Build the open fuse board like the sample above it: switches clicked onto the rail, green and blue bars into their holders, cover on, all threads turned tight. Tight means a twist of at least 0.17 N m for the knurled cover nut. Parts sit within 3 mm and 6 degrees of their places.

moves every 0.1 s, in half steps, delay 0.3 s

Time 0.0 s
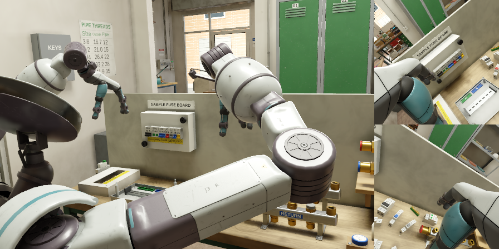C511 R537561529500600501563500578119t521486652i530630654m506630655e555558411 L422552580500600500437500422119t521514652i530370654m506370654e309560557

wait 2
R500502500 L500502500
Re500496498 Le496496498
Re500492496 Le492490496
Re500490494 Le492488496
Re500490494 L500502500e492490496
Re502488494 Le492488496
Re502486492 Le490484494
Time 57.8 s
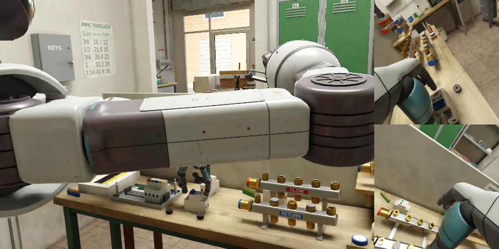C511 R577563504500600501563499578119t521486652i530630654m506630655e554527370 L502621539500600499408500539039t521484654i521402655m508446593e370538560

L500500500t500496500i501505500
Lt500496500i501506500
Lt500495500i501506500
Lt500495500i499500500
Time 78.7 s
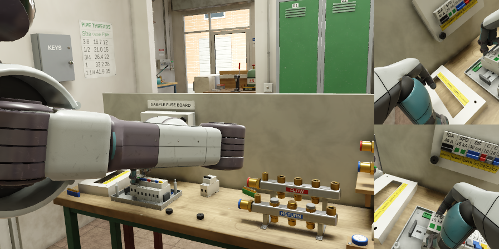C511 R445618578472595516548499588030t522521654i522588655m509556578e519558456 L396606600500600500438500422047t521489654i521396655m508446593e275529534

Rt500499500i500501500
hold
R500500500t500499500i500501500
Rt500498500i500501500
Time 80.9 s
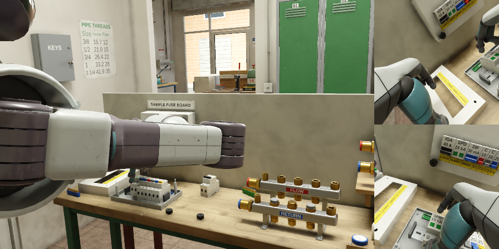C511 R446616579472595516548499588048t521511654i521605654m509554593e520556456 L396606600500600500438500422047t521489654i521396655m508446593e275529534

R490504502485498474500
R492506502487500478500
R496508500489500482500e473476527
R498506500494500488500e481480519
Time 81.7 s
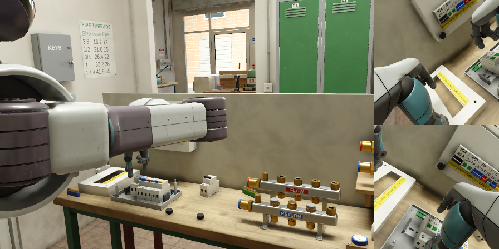C511 R445610578498600501547500588048t521511654i521605654m509554593e510542468 L396606600500600500438500422047t521489654i521396655m508446593e275529534

R500510502i500497501
R500522502t500504500i500494501
R500530500502502500500
R500528500i500496500
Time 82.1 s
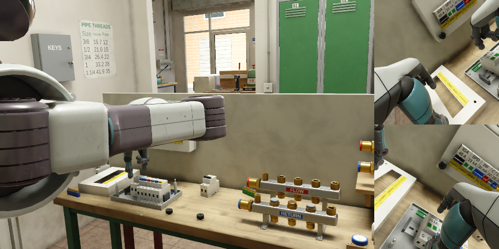C511 R445611578499600500547500589048t521511654i521605654m509554593e509542468 L396606600500600500438500422047t521489654i521396655m508446593e275529534

R500526500t500504500i500495500
R500522502i500499500
R498518500t500504500
Rt500504500i500501500
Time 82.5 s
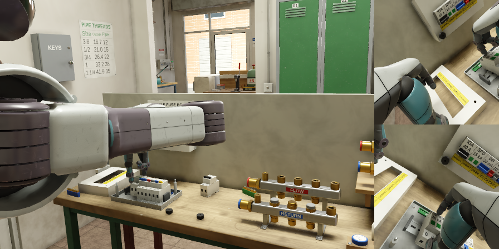C511 R445616578499600501547500588042t521515654i521599655m509554593e509545468 L396606600500600500438500422047t521489654i521396655m508446593e275529534

Rt500504500
Rt500504500
Rt500504500
Rt500505500
hold
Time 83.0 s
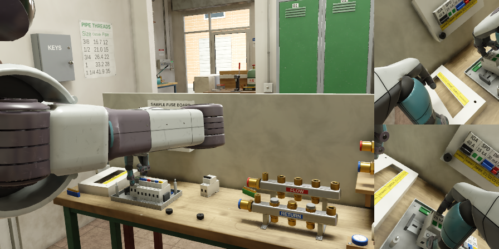C511 R445619578499600501547499588036t521520654i521598655m509554593e508547468 L396606600500600500438500422047t521489654i521396655m508446593e275529534

Rt501505500
R500500500500500498500t501505500
Rt501505500
Rt500504500
Rt500504499i500495499
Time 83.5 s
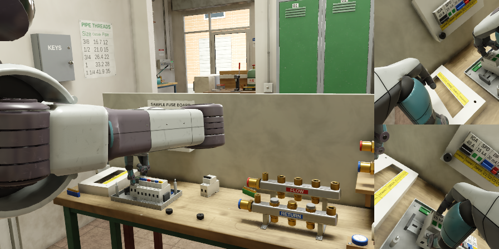C511 R445619578499600501547500588032t521524654i521598655m509554593e508547468 L396606600500600500438500422047t521489654i521396655m508446593e275529534

Rt501512497i502487498m500500497
Rt502520495i503479497m500499496
Rt502524494i503477496
Rm500500496
Rt502526494i502478496m500500496
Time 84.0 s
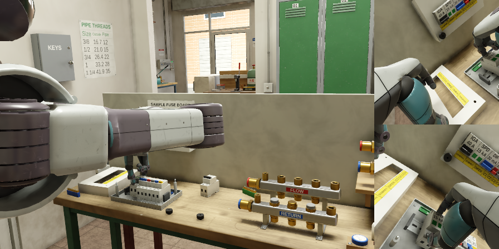C511 R445619578499600501547499588028t521526654i521596654m509554592e508547468 L396606600500600500438500422047t521489654i521396655m508446593e275529534

Rm500500496
Rm500500496
hold
Ri503479496m500500496
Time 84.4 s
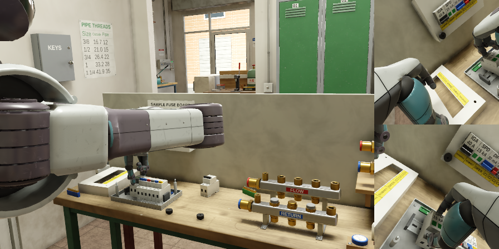C511 R444619578499600501547500588028t521526654i522594654m509554587e508547469 L396606600500600500438500422047t521489654i521396655m508446593e275529534

hold
Rm500501497
hold
hold
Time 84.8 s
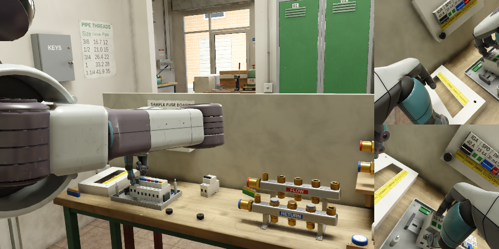C511 R444619578499600501548500588028t521525654i522593654m509554582e508547469 L396606600500600500438500422047t521489654i521396655m508446593e275529534

R504500506496498502500
R504500510490496502500
R504500512490496502500
R502498510492496502500e492490506
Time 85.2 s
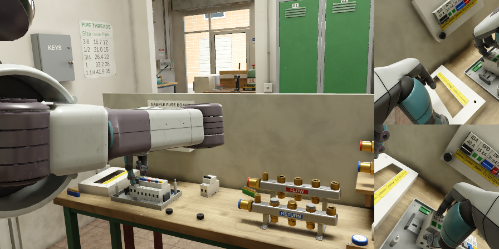C511 R444619578499600500548500588029t521525654i522593654m509555579e508547469 L396606600500600500438500422047t521489654i521396655m508446593e275529534

R504498508494496502500e496490504
hold
R502500502
hold
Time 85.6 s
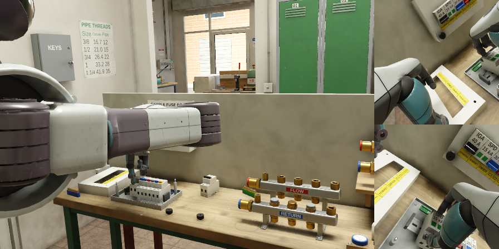C511 R445619579497600494546507589029t522524654i522592654m509555579e506546470 L396606600500600500438500422047t521489654i521396655m508446593e275529534

hold
hold
hold
R502498498
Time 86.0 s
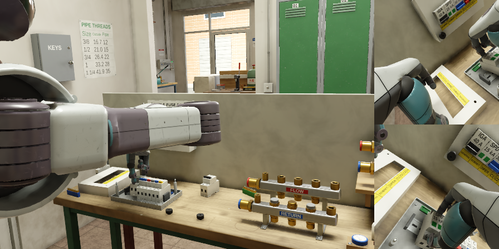C511 R445619580497600493545508589028t521525654i522592654m509555579e506546470 L396606600500600500438500422047t521489654i521396655m508446593e275529534

hold
hold
hold
Rt503527493m500501499
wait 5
R498498496504502498500
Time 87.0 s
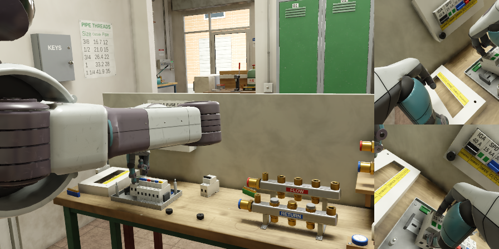C511 R445619580497600493545508589029t522525654i522592654m509556579e506546470 L396606600500600500438500422047t521489654i521396655m508446593e275529534

R496496492510504496500
R494494486514504492500
R491494484516504491500
R492494488514504492500
R494496492510504494500 L500500500
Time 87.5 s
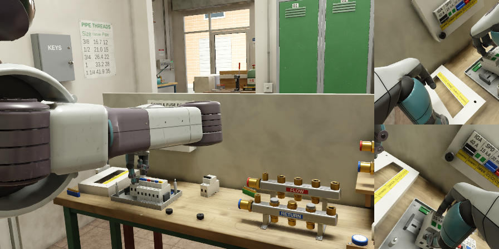C511 R445618579498600496546504589029t522525654i522592654m509556579e507546470 L396606600500600500438500422047t521489654i521396655m508446593e275529534

hold
R498500498
R500498500
hold
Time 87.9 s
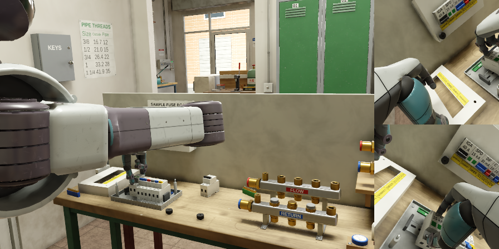C511 R444617577504600506549492587029t521525654i522592654m509556579e508546469 L396606600500600500438500422047t521489654i521396655m508446593e275529534

R500498500
R502502498502500502500
R502506496502500504500
R502510496
R500508500e500500500
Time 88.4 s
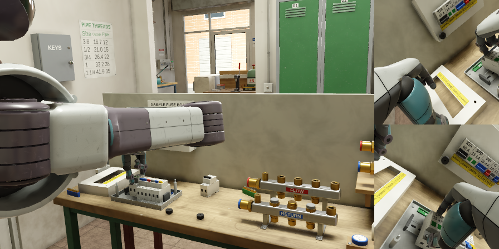C511 R444617577504600506549492587029t521525654i522592654m509556579e508546469 L396606600500600500438500422047t521489654i521396655m508446593e275529534

R500504500e500498502
Rt501524494i503479496e500498500
hold
hold
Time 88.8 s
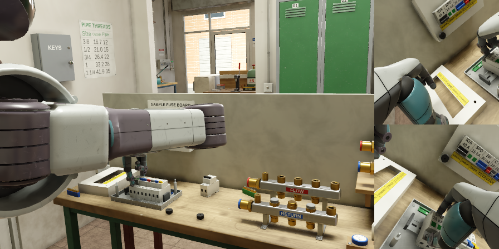C511 R444619577503600507549492587022t522530653i522590654m509556579e509547468 L396606600500600500438500422047t521489654i521396655m508446593e275529534

hold
Rt502521495i503476495
R502502500498500502500
R502502502492500504500
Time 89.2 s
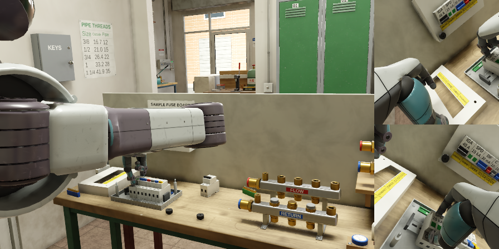C511 R444619577503600507549492587021t521532653i522591655m509556579e509547468 L396606600500600500438500422047t521489654i521396655m508446593e275529534

R502504502490502506500
R500508502490500504500
R498514500494500502500i503478495
R498522498
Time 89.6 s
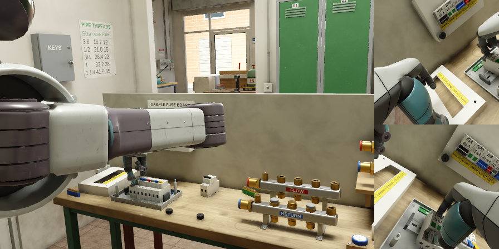C511 R444619577502600506549494587021t521532653i522591655m509556579e509547468 L396606600500600500438500422047t521489654i521396655m508446593e275529534

R498530498498500502500
R498538498t502523494
R500540500e496514502
hold
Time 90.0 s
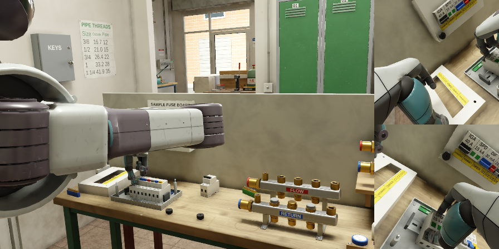C511 R444619577500600502550498587021t521532653i522591654m509556579e508547468 L396606600500600500438500422047t521489654i521396655m508446593e275529534

R500530500
R500518500
R500508500
R500496500
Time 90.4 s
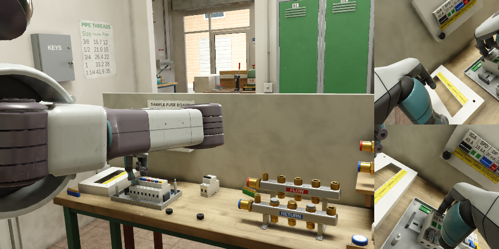C511 R444620577498600502550499587021t521533653i522592654m509556579e508547468 L395606599500600500438500422047t521489654i521396655m508446593e275529534

R500492498
hold
hold
hold
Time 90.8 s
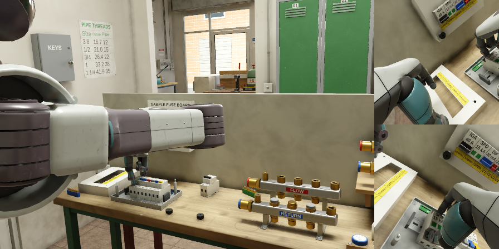C511 R444619577499600501550500587021t521533653i522592654m509556579e508547468 L396606600500600500438500422047t521489654i521396655m508446593e275529534

hold
R500496500t501511497i502488498
R500498500t500499500i500499500
Ri500501500
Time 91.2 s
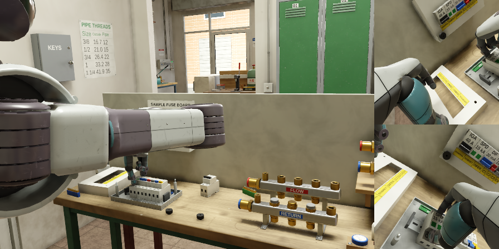C511 R444619577499600501550500587021t521533653i522592654m509556579e508547468 L396606600500600500438500422047t521489654i521396655m508446593e275529534

hold
Rt500500499i500501500
Rt500499500
Rt500495500i500504500m500500501
Rt500486500i499509500m500499506
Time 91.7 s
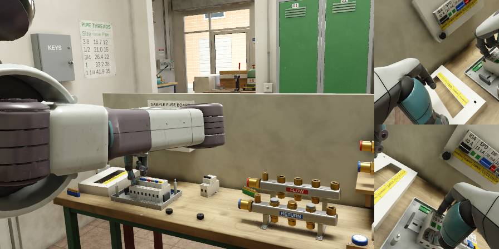C511 R444619577499600501550500587024t521530653i522594655m509556579e508547468 L396606600500600500438500422047t521489654i521396655m508446593e275529534

Rt501485500i500511500m500500507
Rt501486500i500510500m500500507
Rt500492500i500505500m500500507
Ri500501500m500499506
R498502500i500498500m500499505
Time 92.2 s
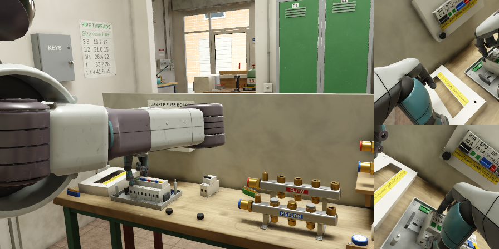C511 R444619577499600501550500587042t521517653i521604655m509555584e508547468 L396606600500600500438500422047t521489654i521396655m508446593e275529534

R498504500
Ri500498500m500500502
hold
Ri500499500
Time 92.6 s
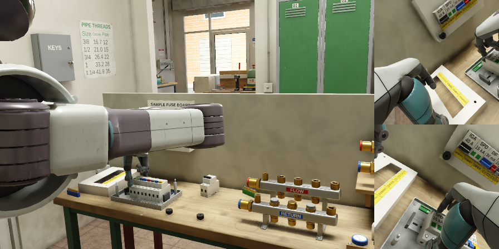C511 R444619577499600501550500587048t521512653i521606655m509554592e508547468 L396606600500600500438500422047t521489654i521396655m508446593e275529534

hold
R500488500 L508500494
R500470500e502476502 L523500483
R514456490 L545500471
R541456471500502500500 L565502464
R567464454498504500500e557476454 L583502461500502500500
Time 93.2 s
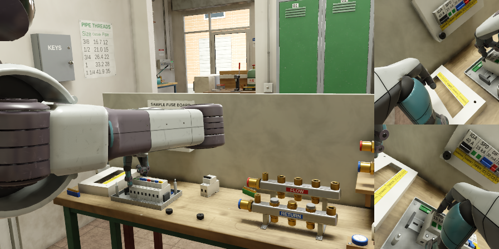C511 R444619577499600501550500587048t521511653i521605655m509554593e508547468 L396606600500600500438500422047t521489654i521396655m508446593e275529534

R582470447498504500500e566476442 L597500461
R588476443500504500500e568480434 L601500463
R588482439500504500500e568484428 L599502465
R586482439498504500500e562484424 L599502467e588482547
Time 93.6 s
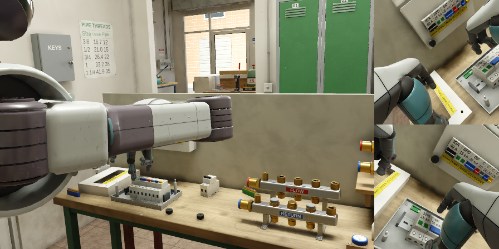C511 R451610572499600501551500586048t521511653i521605655m509554593e515541463 L408606593500600500437500422047t521489654i521396655m508446593e283527540

R586482439498504500500e558486424 L599504467e593482541
R588484439498506500500e556486420 L601502469500500498500e595486537
R588488439e552488420 L599506469e597492535
R588486441498504500500e547488416 L601502473e599492529
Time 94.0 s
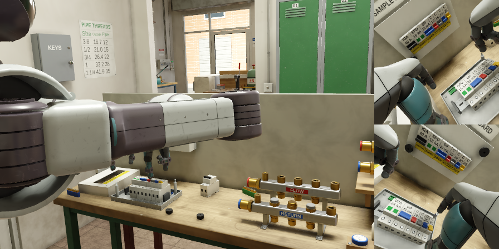C511 R470606559499600501553499585048t521511653i521605655m509554593e530537448 L430607585500600500437500422047t521489654i521396655m508446593e301524550

R588486439498504500500e543488415 L601502475e603494525
R588486439500504500500e539488413 L603502475e605496521
R588490437498504500500e537490413 L601508475e605502517
R588488439498506498500e531490413 L603504481e604502513
